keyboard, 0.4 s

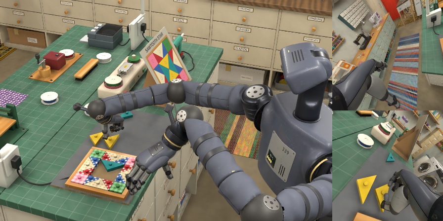R -215 1159 1547, 1 100 0, 39 0 92, 12, tips 18 28 106, 18 66 107, 6 44 74, -10 40 65, -21 39 59. L -36 893 984, 0 100 0, 94 0 35, 96, tips 15 12 123, 21 -106 124, 4 -106 125, -13 -107 122, -28 -104 102. Camera 2064, 1 56 83, 100 -1 0

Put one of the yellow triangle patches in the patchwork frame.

R> d1 f19 s1
